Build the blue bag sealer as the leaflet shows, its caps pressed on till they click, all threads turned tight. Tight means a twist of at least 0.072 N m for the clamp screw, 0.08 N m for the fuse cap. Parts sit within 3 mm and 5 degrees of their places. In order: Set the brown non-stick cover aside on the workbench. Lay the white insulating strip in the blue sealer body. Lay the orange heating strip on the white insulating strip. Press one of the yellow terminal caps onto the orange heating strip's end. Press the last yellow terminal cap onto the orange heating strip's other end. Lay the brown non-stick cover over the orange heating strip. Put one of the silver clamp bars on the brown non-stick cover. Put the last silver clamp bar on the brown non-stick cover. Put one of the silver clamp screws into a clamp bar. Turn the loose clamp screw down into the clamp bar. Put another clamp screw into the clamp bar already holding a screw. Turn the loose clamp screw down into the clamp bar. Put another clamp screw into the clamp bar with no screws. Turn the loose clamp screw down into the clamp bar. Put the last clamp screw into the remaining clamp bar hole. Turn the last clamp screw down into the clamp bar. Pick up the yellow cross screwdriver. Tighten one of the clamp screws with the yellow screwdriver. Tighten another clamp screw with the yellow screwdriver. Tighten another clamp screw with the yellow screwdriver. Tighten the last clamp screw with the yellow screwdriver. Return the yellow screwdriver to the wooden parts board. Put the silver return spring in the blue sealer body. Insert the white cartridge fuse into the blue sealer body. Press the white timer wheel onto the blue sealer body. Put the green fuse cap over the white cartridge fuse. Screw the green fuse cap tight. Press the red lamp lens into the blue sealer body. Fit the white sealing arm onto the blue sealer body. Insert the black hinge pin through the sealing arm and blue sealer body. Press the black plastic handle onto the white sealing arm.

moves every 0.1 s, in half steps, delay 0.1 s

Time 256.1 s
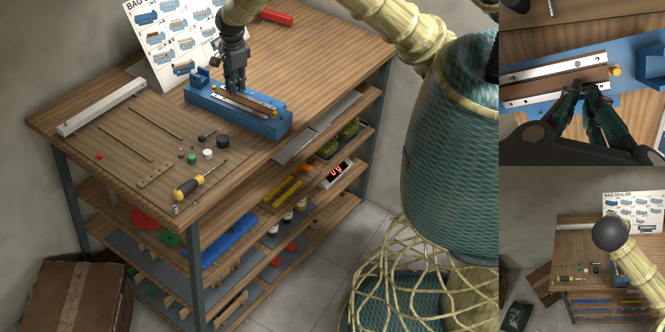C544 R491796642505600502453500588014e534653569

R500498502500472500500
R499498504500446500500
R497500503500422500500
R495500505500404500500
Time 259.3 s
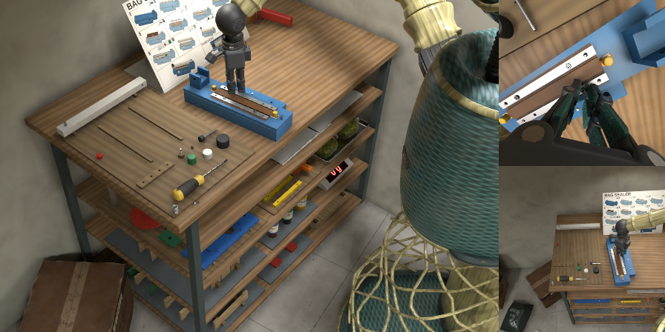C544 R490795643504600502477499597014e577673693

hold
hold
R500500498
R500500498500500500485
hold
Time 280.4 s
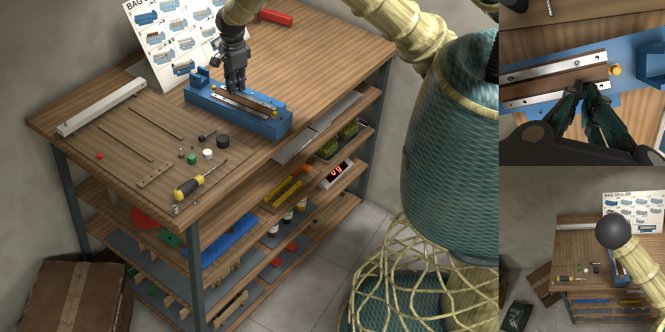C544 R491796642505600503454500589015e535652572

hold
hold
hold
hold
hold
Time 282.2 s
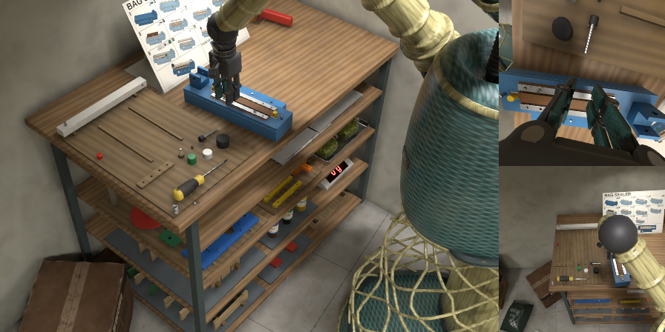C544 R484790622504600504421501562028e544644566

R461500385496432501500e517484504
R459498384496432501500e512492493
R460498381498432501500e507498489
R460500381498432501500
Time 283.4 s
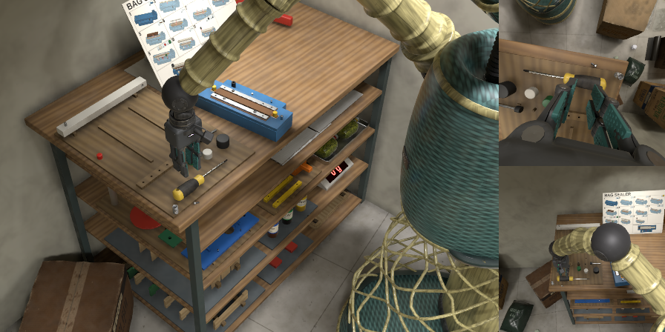C544 R461793548501600501432502427028e543648559

R496544491
R500530498500498500500
hold
hold
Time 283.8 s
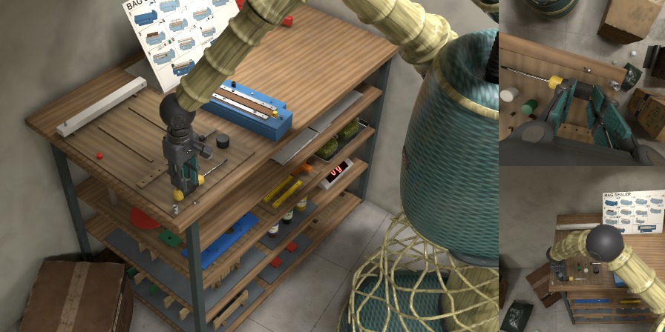C544 R460800546501600501435501424028e539652558

hold
R504500499500500500497e500498508
R510502492e498496514
R518502484e503492513
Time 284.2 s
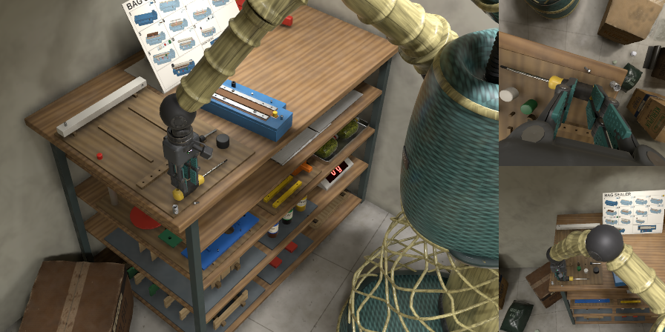C544 R460800546501600501436501424025e539651560

R526500478
R534502472500498500500
R537504468500496500500
R532504471
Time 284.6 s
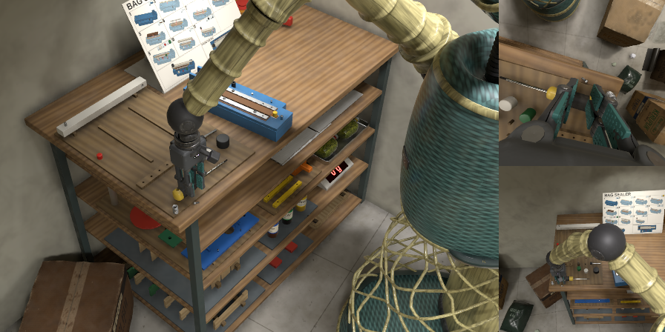C544 R466800541501600501436501423025e541650559

R524508477e501496502
R514520487e485506519
R507532496
R502534499
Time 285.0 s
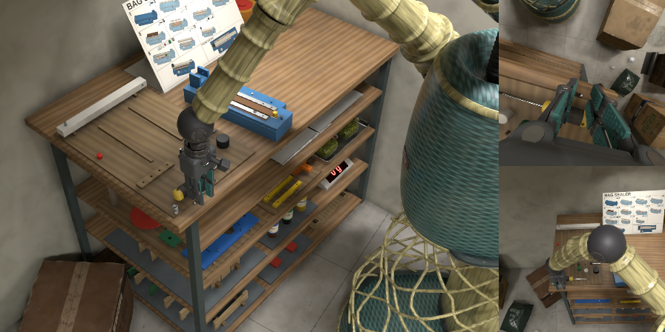C544 R471802536500600501437501422025e542649558

R500530498
R502522500500498500500
R501516502
R500512500
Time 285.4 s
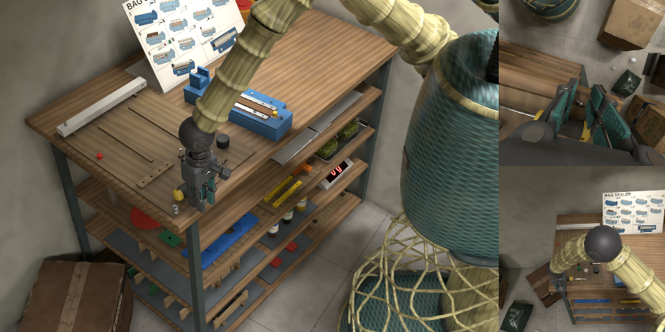C544 R471809536501600501437501422025e538653558

R500512498
R500510500
R500508500
hold
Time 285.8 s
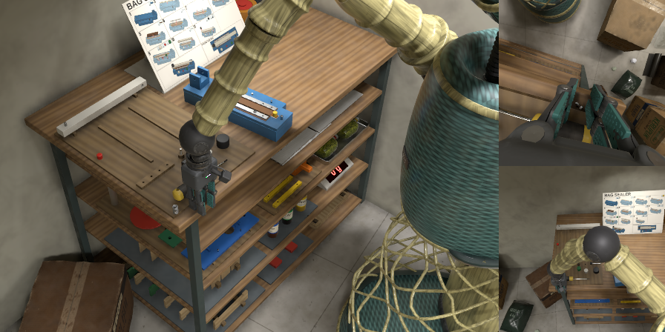C544 R471812536501600501438501422025e536655557

hold
hold
R500502498500500500489
hold
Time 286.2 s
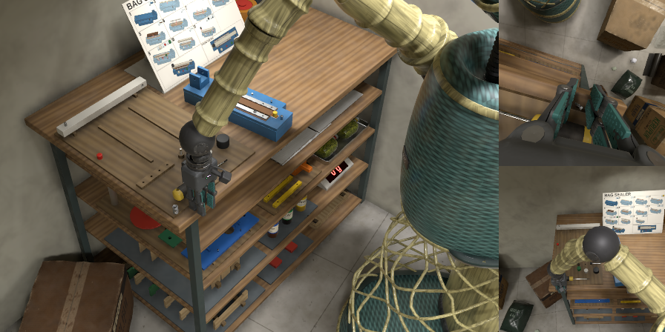C544 R471812536501600501438501422025e536655557

hold
hold
hold
R500500500500500500497
hold
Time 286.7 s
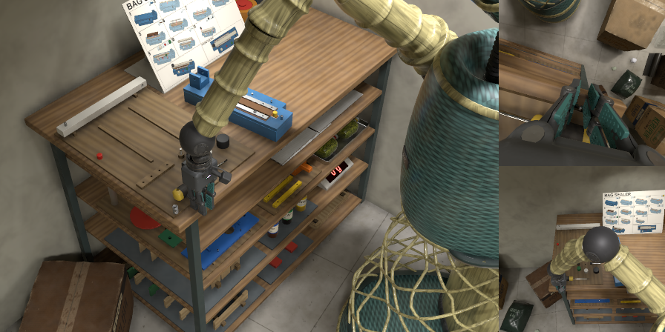C544 R471812536500600501438501422016e537655557

hold
R500486500
R498468501500498500500
R494446507500488500500
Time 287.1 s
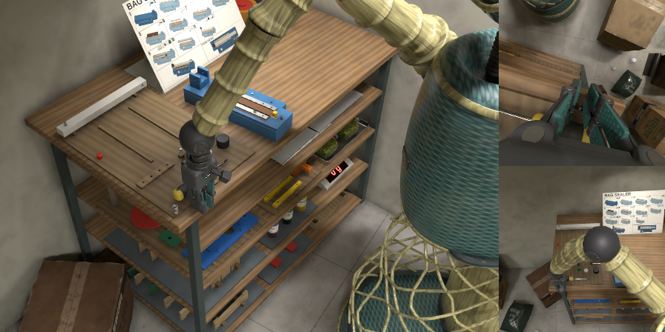C544 R471810536500600501438501422016e537654557

R490438516500476498500
R478454531499454498500
R468480544498436500500
R462496552500422500500
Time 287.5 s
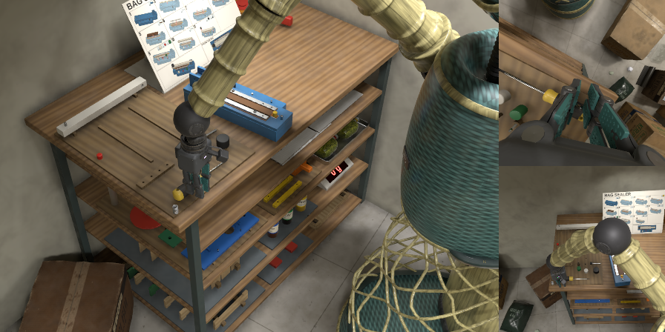C544 R467800542501600500466500406016e538649570

R461500554500414500500
R461498556500412500500
R459498558500410500500
R459500558500410500500
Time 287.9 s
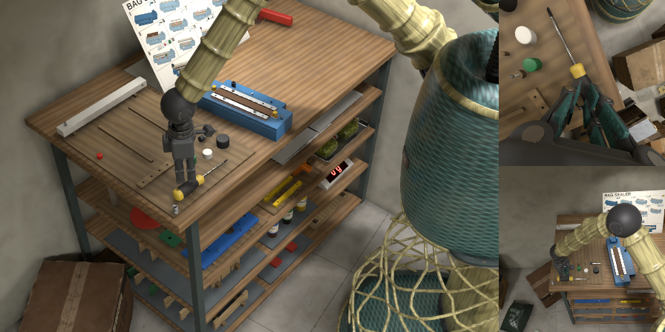C544 R459799553501600501522500402016e533652587

R459500558500412500500e476538610
R459500558500412500500
R459500558500410500500
R459500556500410502500
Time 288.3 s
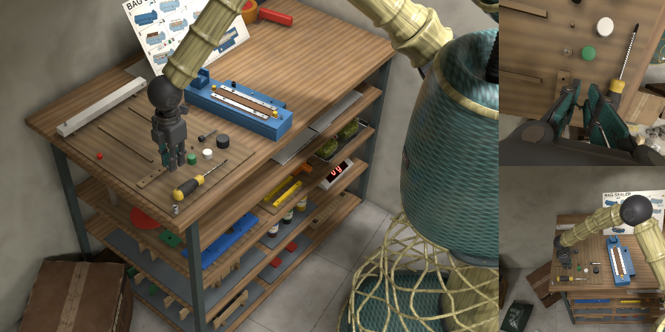C544 R449799565501600501577500437016e527660610

R461500556500410502500
R461500556500410500500
R459500558500412500500
R459502556500412500500
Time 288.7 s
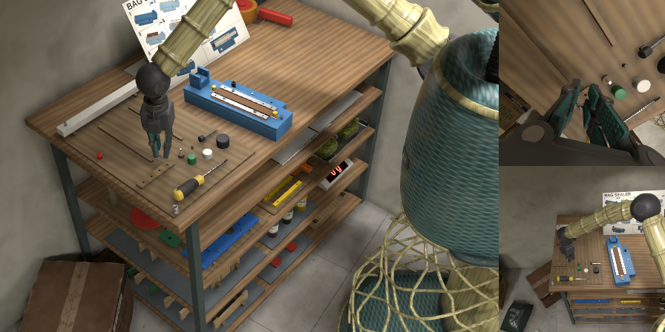C544 R439799579500600501600500506016e524673632

R459500556500410500500e495556569
R462500552500414500500
R465502549500424500500
R472514536500440502500
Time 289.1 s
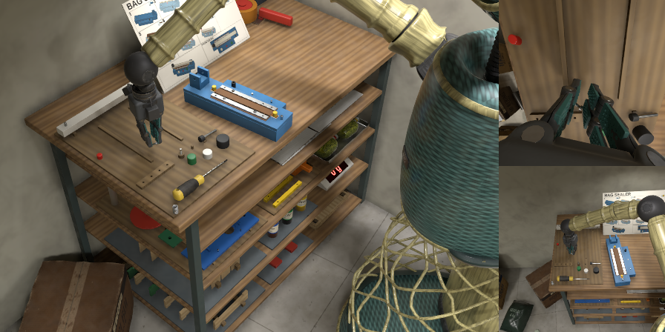C544 R431799590500600501581499558016e523682642

R481528524500458502500
R493544513500478500500
R497546503
R500534500
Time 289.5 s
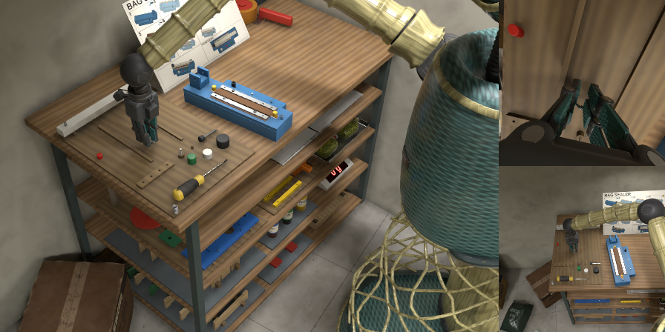C544 R428806595500600501563499578016e521690647

R500516498
hold
hold
hold
R500500500500500500510
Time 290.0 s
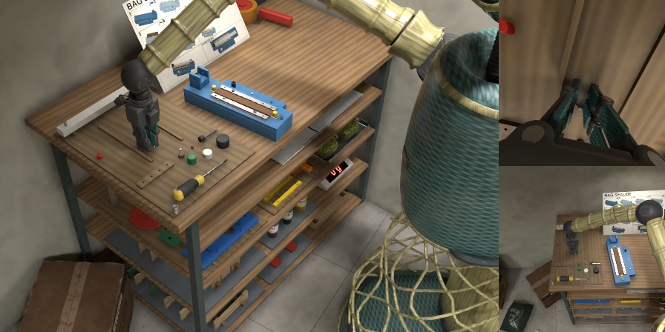C544 R428810594500600501563499577016e520692646

hold
hold
hold
hold
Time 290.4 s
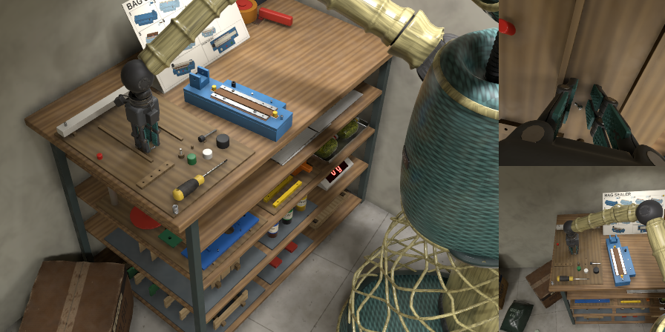C544 R428809594500600501563499577026e520692646

hold
R500486498500500500496
R500468498500502500500e511488507
R500446498500512500500e515476506
R499438498500526500500
R496452493500546500500
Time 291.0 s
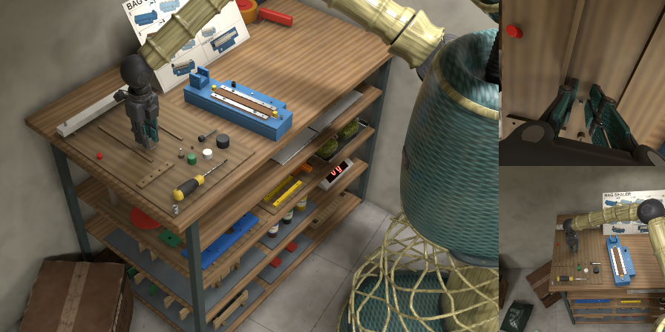C544 R428804594500600501566499575022e521689647

R495478488500566500500
R493494486500580500500
R493498488500588500500e494478459
R495498486500592498500e494480459
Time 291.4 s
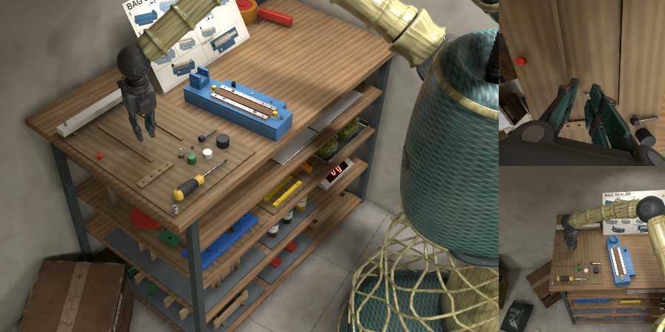C544 R427797592500600500592500538022e522682641

R495500486500594500500e492480457
R493500486502594500500
R493500488502592500500
R493498488500590500500
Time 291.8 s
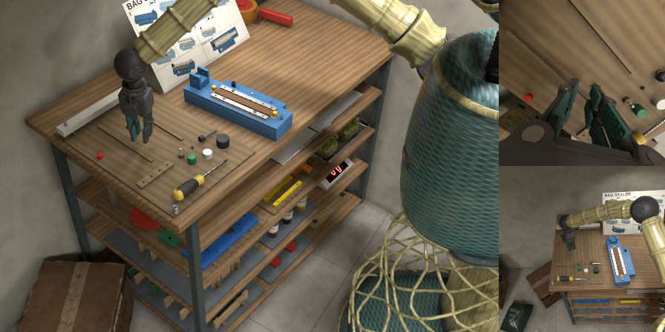C544 R426797590500600501596500471022e521678631

R495500488500586500500
R494500490500572500500
R496502493500554500500e495494470
R499512496500532500500
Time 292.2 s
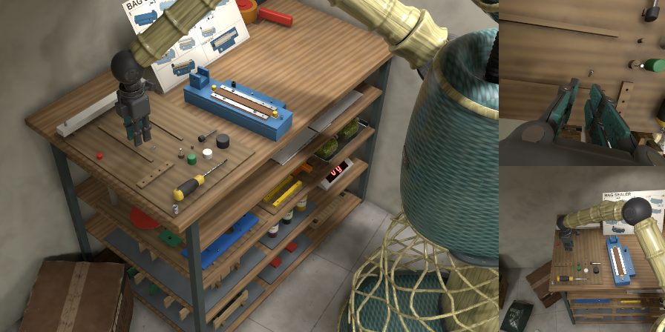C544 R424798587500600500561500421022e520673620

R500524498500514500500
R499520498
hold
R502498500502500500500
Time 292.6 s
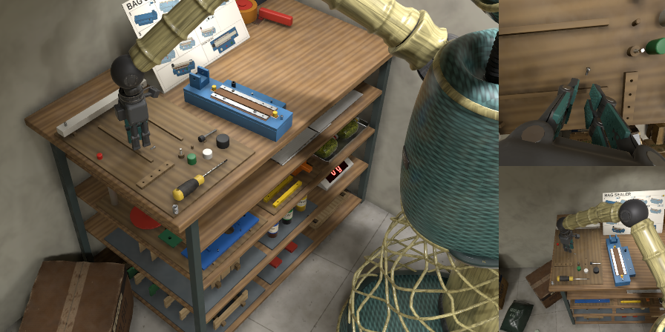C544 R424801587500600500548500412022e518675618

R502498500
R500500498500500500500
hold
hold
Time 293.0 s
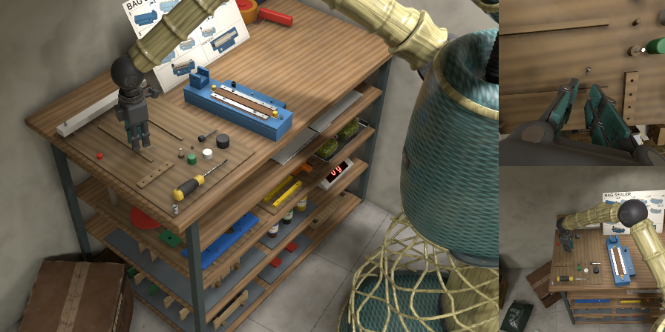C544 R424801586500600501548501412022e518675617

R502498500497500505496
R504498501495500511500
R509500504491500520500
R511500507484500531500
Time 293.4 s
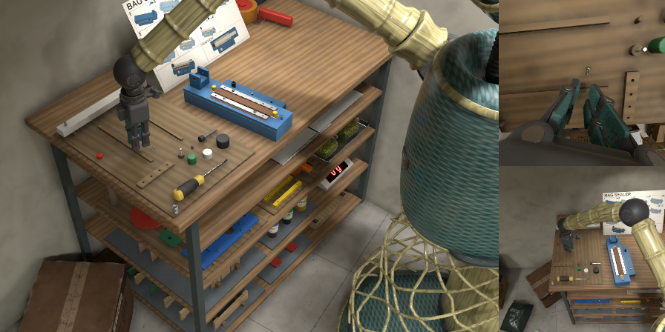C544 R424801587497600499548500412018e520673619

R515500508478500540500
R518500509476500546500
R520502509476500547500
R521504507474500547500
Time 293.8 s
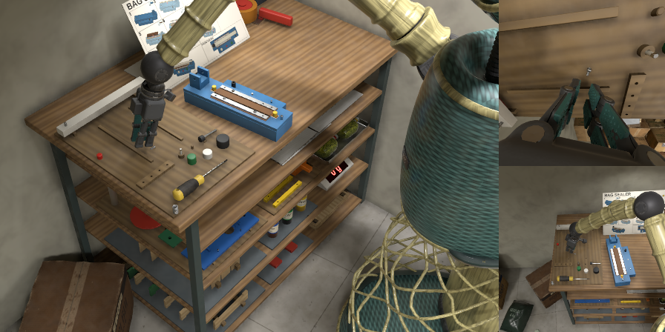C544 R427802588470594484548500412018e528666631

R519512507474500547500
R520520509476500546500
R516520508480500538500e498518524
R513514505484500529500e493522519
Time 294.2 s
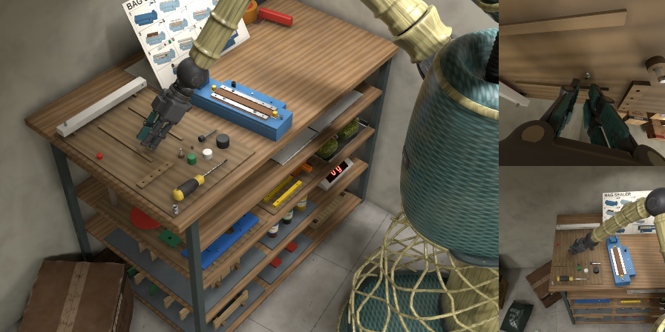C544 R431804590441574468548500412018e532666640

R508510502492500516500e494518515
R504508501496502507500e496512509
R500506500e497508503
R500506500e498506501
